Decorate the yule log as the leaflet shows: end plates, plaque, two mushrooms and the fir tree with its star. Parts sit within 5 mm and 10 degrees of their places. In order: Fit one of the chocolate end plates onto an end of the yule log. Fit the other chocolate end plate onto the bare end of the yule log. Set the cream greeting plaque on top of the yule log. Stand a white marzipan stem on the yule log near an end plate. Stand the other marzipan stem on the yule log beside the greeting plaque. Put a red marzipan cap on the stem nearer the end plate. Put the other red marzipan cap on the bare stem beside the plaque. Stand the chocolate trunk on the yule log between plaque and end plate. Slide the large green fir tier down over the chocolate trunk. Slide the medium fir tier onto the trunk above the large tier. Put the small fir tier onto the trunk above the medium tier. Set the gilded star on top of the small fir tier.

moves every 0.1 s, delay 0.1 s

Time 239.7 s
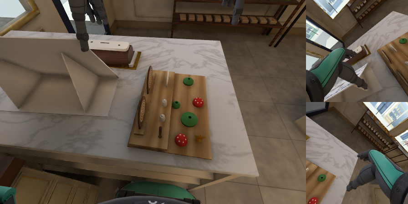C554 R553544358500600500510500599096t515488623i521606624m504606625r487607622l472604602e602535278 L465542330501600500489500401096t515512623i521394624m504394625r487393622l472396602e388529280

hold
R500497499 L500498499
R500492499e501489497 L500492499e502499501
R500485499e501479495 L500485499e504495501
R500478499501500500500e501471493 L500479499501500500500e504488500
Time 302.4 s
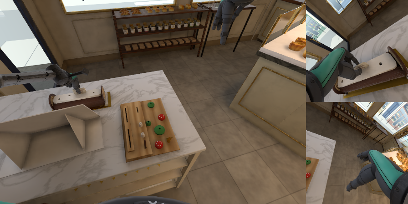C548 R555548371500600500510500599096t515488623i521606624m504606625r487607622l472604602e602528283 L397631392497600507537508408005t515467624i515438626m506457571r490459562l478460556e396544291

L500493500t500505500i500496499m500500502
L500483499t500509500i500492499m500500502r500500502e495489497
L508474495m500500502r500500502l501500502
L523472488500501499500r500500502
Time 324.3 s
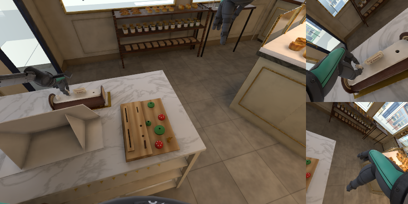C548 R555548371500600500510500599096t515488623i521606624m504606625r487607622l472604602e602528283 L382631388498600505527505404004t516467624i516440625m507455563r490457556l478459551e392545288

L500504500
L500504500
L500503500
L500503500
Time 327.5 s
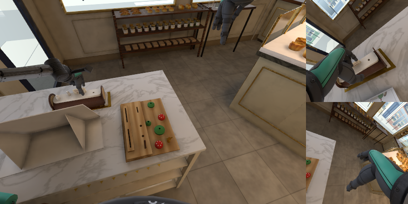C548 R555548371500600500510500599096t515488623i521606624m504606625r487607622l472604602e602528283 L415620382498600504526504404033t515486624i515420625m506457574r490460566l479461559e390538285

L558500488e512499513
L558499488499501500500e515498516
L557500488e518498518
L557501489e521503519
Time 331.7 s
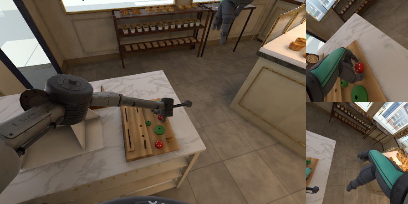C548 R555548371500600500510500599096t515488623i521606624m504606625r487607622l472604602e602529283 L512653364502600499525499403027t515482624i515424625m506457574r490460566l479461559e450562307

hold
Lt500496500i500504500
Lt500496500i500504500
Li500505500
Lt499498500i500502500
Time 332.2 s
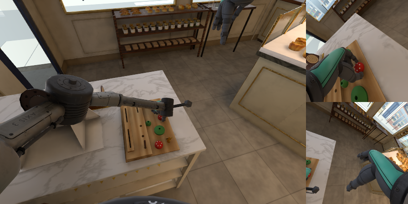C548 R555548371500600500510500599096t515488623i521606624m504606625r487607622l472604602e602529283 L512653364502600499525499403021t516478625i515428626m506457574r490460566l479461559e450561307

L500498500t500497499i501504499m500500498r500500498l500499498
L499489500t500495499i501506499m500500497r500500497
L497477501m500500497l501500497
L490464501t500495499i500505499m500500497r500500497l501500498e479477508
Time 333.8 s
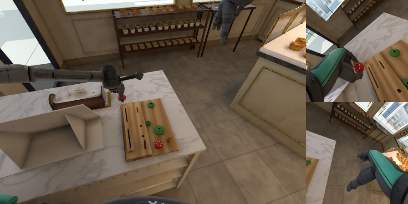C548 R555548371500600500510500599096t515488623i521606624m504606625r487607622l472604602e602529283 L456620371502600500525500403019t515477624i515430625m506457569r490459561l478460555e400539296

L443496508e473496476
L443498507e477497478
L443497507
L444499507
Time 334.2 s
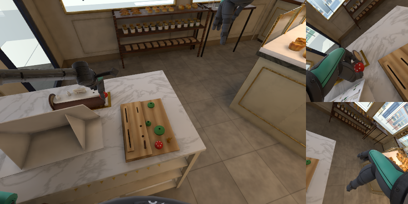C548 R555548371500600500510500599096t515488623i521606624m504606625r487607622l472604602e602529283 L433619374502600501525500403019t516477625i515430625m506457569r490459560l478460555e390537286

L443499508
L443500508
L443500508
L443499508500499501500
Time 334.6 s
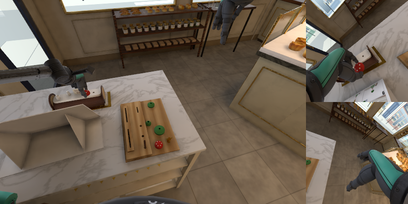C548 R555548371500600500510500599096t515488623i521606624m504606625r487607622l472604602e602528283 L410618377502600501525500403019t516477625i515430625m506457569r490459560l478460555e385537279

L443499508e495499492
L443500508e498499497
L443501508e500501500
L445505508e503505503
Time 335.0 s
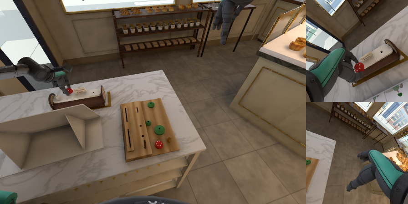C548 R555548371500600500510500599096t515488623i521606624m504606625r487607622l472604602e602528283 L387619380501600500526500403019t516477625i515430625m506457569r490459560l478460555e384537278

L449510507e506509508
L464515505
L480517503501500501500
L493512501
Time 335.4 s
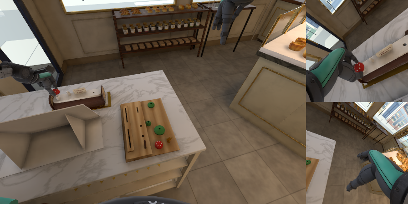C548 R555548371500600500510500599096t515488623i521606624m504606625r487607622l472604602e602528283 L371624382501600501526500403019t516477625i515430625m506457569r490459560l478460555e387541281

L498505500
hold
hold
hold
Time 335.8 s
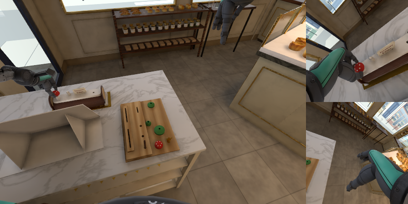C548 R555548371500600500510500599096t515488623i521606624m504606625r487607622l472604602e602528283 L371626382501600501526501403019t516477625i515430625m506457569r490459560l478460555e387542282

hold
L500500499501500499500
L501499498502500498500
L500499498502500497500
hold
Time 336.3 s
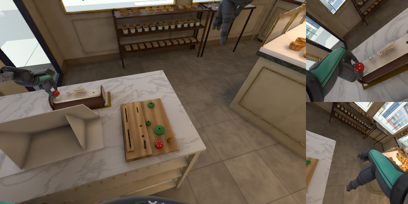C548 R555548371500600500510500599096t515488623i521606624m504606625r487607622l472604602e602528283 L371625381502600503526502403019t516477625i515430625m506457569r490459560l478460555e386542280

L500500499
L501501500
hold
L501502501
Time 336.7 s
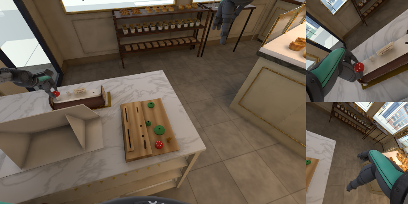C548 R555548371500600500510500599096t515488623i521606624m504606625r487607622l472604602e602528283 L371626381503600504526503403019t516477625i515430625m506457569r490459560l478460555e386543280

L500502500
L500502500
L500502499
L500502500
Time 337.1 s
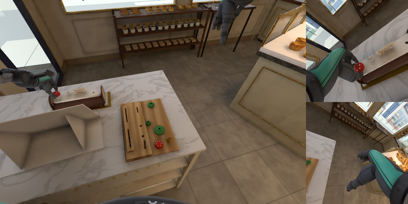C548 R555548371500600500510500599096t515488623i521606624m504606625r487607622l472604602e602528283 L371627381504600504526503403019t516477625i515430625m506457569r490459560l478460555e386543281

L500502499
L500502500
hold
hold
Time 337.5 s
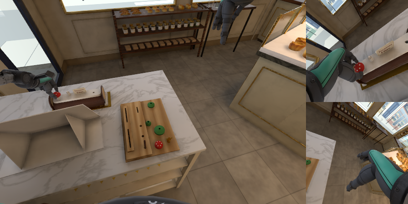C548 R555548371500600500510500599096t515488623i521606624m504606625r487607622l472604602e602528283 L371628381503600503526502403019t516477625i515430625m506457569r490459560l478460555e387544281

L500500500
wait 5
L500499500
hold
hold
Lt500497500i500502500
Lt500501500i500501500
Li500499500
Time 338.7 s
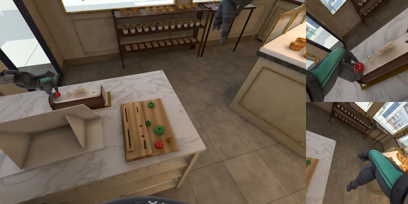C548 R555548371500600500510500599096t515488623i521606624m504606625r487607622l472604602e602528283 L371628381503600504526503403020t515478625i515429625m506457569r490459560l478460555e387544281

Lt500502500i500498500
Lt500502500i500497500
Lt500503500i500497500
Lt500507500i500494500m500500502r500500502l500500502
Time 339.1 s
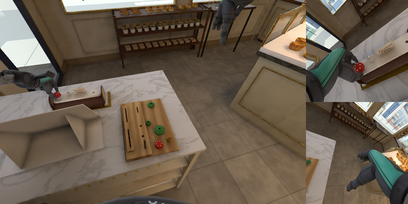C548 R555548371500600500510500599096t515488623i521606624m504606625r487607622l472604602e602528283 L371628381503600504526503403024t515480625i515426625m506457569r490459560l478460555e387544281

Lm500500504
Lt500504499m500500504r500500503
Lm500500503l500500502
Lm500500502r500500502
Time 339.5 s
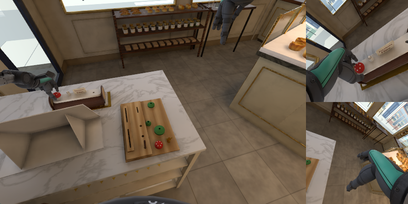C548 R555548371500600500510500599096t515488623i521606624m504606625r487607622l472604602e602528283 L371628381503600504526503403031t515486624i515422625m506457573r490459563l478460558e387544281

Lr500500502
Ll501500501
L501499500t500499500
L501493499t500501500i500498500r500501501
L500483499
L508475498
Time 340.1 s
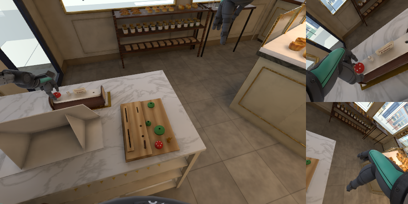C548 R555548371500600500510500599096t515488623i521606624m504606625r487607622l472604602e602528283 L371626381503600504526503403032t515486624i515421625m506457574r490460566l479461559e386542280

L525473496
L542478493
L551486491e494489492
L555494489
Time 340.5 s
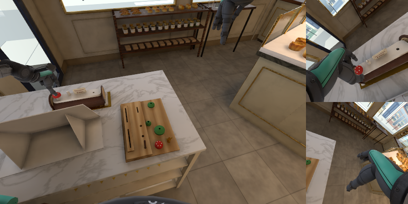C548 R555548371500600500510500599096t515488623i521606624m504606625r487607622l472604602e602528283 L382617380503600504526503403033t515486624i515420625m506457574r490460566l479461559e383537275

L556498488
L556500486499501500500
L556500485
L555501484
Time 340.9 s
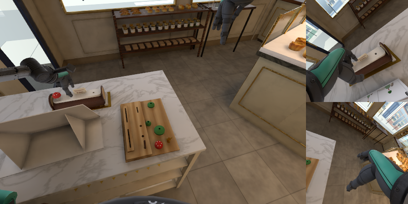C548 R555548371500600500510500599096t515488623i521606624m504606625r487607622l472604602e602528283 L404616375503600503525503403033t515486624i515420625m506457574r490460566l479461559e382537275

L555500484e506499510
L554500483e508497513
L554500481499500500500
L553501479
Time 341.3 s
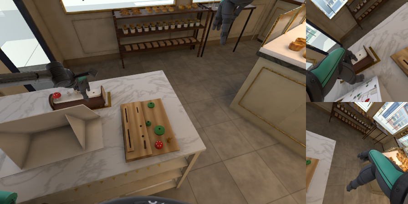C548 R555548371500600500510500599096t515488623i521606624m504606625r487607622l472604602e602529283 L427616369503600503525503403033t515486624i515420625m506457574r490460566l479461559e385537279

L553500479
L552500478e516501520
L551501477e519501522
L550502476499501501500e521501523
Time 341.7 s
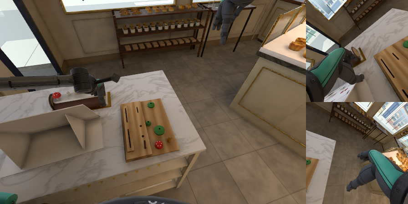C548 R555548371500600500510500599096t515488623i521606624m504606625r487607622l472604602e602529283 L448617360503600502525502403033t515486624i515420625m506457574r490460566l479461559e391537287

L550504475e524503524
L550505474
L549506473
L548508472
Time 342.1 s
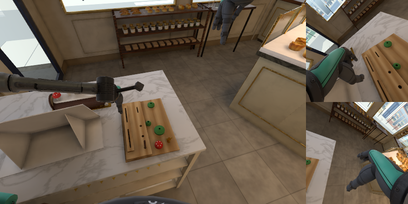C548 R555548371500600500510500599096t515488623i521606624m504606625r487607622l472604602e602528283 L468618350502600502525501403033t515486624i515420625m506457574r490460566l479461559e401539296

L547510471e537510523
L546513471
L545516471500500501500
L543521471
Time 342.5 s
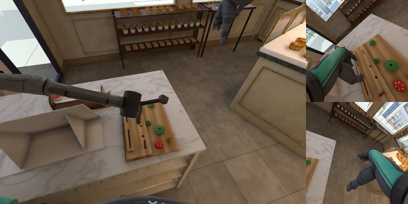C548 R555548371500600500510500599096t515488623i521606624m504606625r487607622l472604602e602528283 L488623339502600501525501403033t515486624i515420625m506457574r490460566l479461559e416545305

L541526471e543521512
L535532475
L528538479500501500500
L519539485
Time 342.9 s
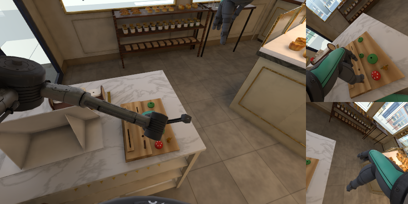C548 R554548371500600500510500599096t515488623i521606624m504606625r487607622l472604602e602528283 L503634328501600501525501403033t515486624i515420625m506457574r490460566l479461559e432555308

L510533491
L503522497e509510498
L500510499
hold
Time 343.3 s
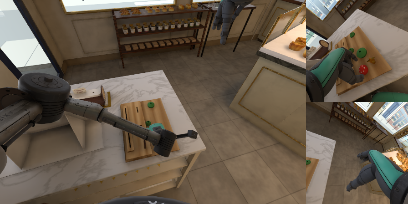C548 R555548371500600500510500599096t515488623i521606624m504606625r487607622l472604602e602528283 L507646325501600501524501403033t515486624i515420625m506457574r490460566l479461559e437560307

hold
hold
L500506499499500500500
L500512499498500500500
L500515499
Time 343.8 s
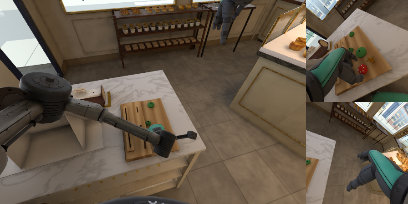C548 R555548371500600500510500599096t515488623i521606624m504606625r487607622l472604602e602528283 L507648324501600500524500403033t515486624i515420625m506457574r490460566l479461559e437561306

L500513500
L500509499
hold
hold
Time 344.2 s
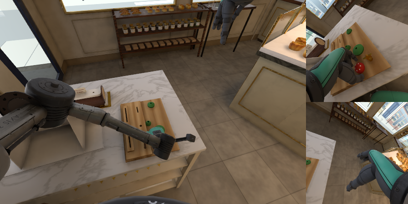C548 R555548371500600500510500599096t515488623i521606624m504606625r487607622l472604602e602528283 L507652324501600499524499403033t515486624i515420625m506457574r490460566l479461559e438563306

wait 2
Lt500495500i500505500
hold
Lt500495500i500505500
Lt500496500i500505500
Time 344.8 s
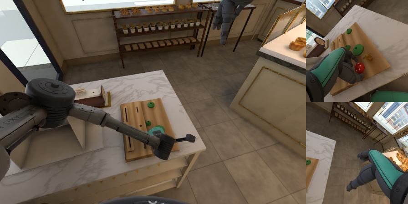C548 R555548371500600500510500599096t515488623i521606624m504606625r487607622l472604602e602528283 L507652324501600499524499403028t515483624i515424625m506457574r490460566l479461559e438563306

Lt500497500i500505500
Lt500497500i500505500
Lt500497500i500505500
Lt500497500i500505500
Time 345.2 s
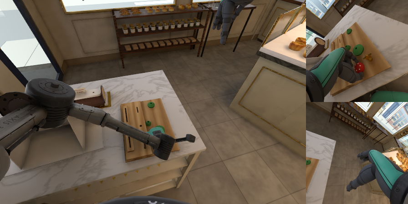C548 R555548371500600500510500599096t515488623i521606624m504606625r487607622l472604602e602528283 L507652324501600499524499403022t515479624i515428625m506457574r490460566l479461559e438563306

Lt500501500i500503500
Lt500497500i501504499m500500499r500500499
L500494500m500500498r500500498l500500498
L499484500t500494499i500505499m500500497r500500497
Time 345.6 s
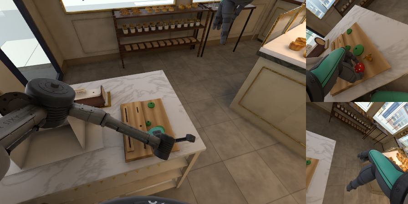C548 R555548371500600500510500599096t515488623i521606624m504606625r487607622l472604602e602528283 L507651324501600499524499403021t515479624i515431625m506457573r490460565l479460559e438563306

L495470503m500500497r500500497l500500497e489482505
L488459506m500500497e481474506
L478455512r499499498l500499498e470471503
L468460516499499500500m500499498e462470499
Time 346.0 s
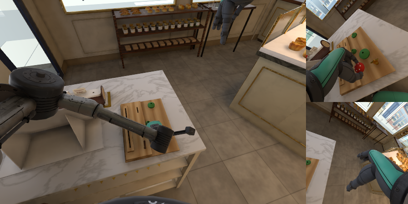C548 R554548371500600500510500599096t515488623i521606624m504606625r487607622l472604602e602528283 L503637326501600500524499403019t515478624i515431625m507457569r490460562l479460556e430554307

L460466520
L456472523
L454478524
L453483525
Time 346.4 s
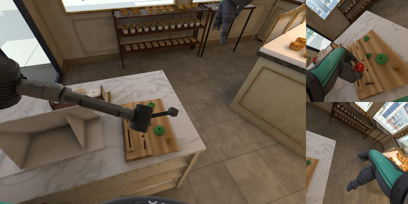C548 R555548371500600500510500599096t515488623i521606624m504606625r487607622l472604602e602528283 L486625335501600499525499403020t515478624i515431625m507456568r490459561l478459555e412545303

L451486525e462483478
L451488526
L451491526
L450493526
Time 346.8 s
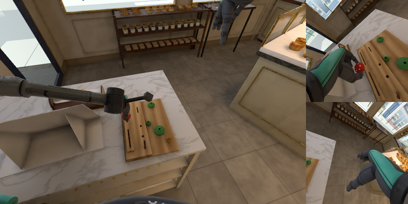C548 R555548371500600500510500599096t515488623i521606624m504606625r487607622l472604602e602528283 L466620346501600499525499403020t515478624i515431625m507456568r490459561l478459555e397539293

L450495526
L450495527501499500500e480494478
L450497527e484495481
L449497527e486496482
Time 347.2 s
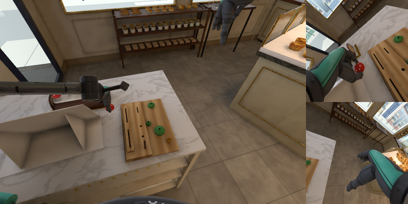C548 R555548371500600500510500599096t515488623i521606624m504606625r487607622l472604602e602529283 L445619356501600500525500403020t515478624i515431625m507456568r490459561l478459555e388537284

L449500526e488499484
L450498527e492497489
L450500527
L449499527
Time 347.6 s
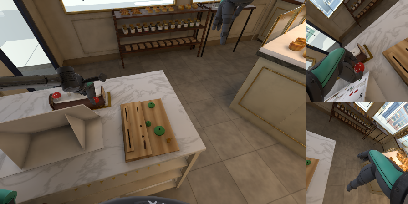C548 R555548371500600500510500599096t515488623i521606624m504606625r487607622l472604602e602528283 L425618367501600500525500403020t515478624i515431625m507456568r490459561l478459555e385536279

L449499526500499501500
L449499526
L450500527
L450500527
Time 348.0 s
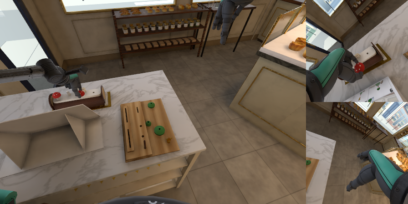C548 R555548371500600500510500599096t515488623i521606624m504606625r487607622l472604602e602528283 L404618377501600499526499403020t515478624i515431625m507456568r490459561l478459555e385537279

L451503527e510502513
L451507526501500501500e514505518
L460512522
L475517513
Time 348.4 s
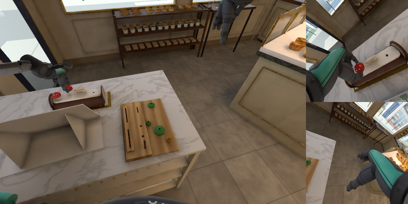C548 R555548371500600500510500599096t515488623i521606624m504606625r487607622l472604602e602528283 L385621387501600500526500403020t515478624i515431625m507456568r490459561l478459555e390539286

L489516506
L496508502
L499502500
hold
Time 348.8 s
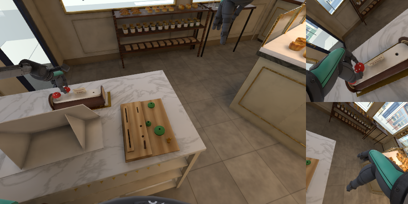C548 R555548371500600500510500599096t515488623i521606624m504606625r487607622l472604602e602528283 L382625389500600500526500403020t515478624i515431625m507456568r490459561l478459555e392542288

hold
hold
L500500500501500500500
L501501499502500499500
L501501499503500498500
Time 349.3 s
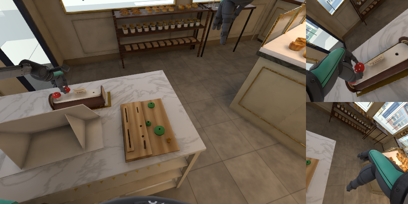C548 R555548371500600500510500599096t515488623i521606624m504606625r487607622l472604602e602528283 L382625389500600501526501403020t515478624i515431625m507456568r490459561l478459555e392542287

L501501499
hold
hold
L500501500
L500502500
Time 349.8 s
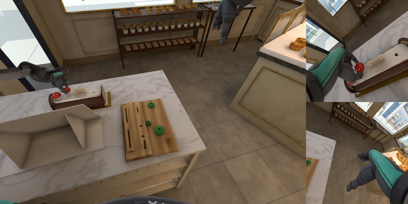C548 R555548371500600500510500599096t515488623i521606624m504606625r487607622l472604602e602528283 L382626389502600503526503404020t515478624i515431625m507456568r490459561l478459555e391543287

L500502500
L500502499
L500502499
L500503499
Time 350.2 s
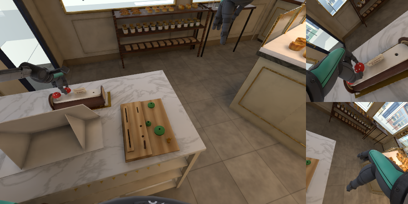C548 R555548371500600500510500599096t515488623i521606624m504606625r487607622l472604602e602528283 L382627389502600503526503404020t515478624i515431625m507456568r490459561l478459555e392543287

hold
L501502500
hold
L500501500
